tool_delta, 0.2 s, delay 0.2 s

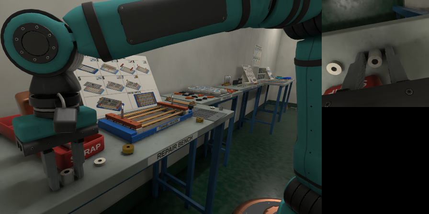R -166 203 255, 0 100 0, -63 0 -78, 31. Camera 217, 1 25 97, 100 -3 0

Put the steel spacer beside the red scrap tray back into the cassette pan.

R500500493500500500469
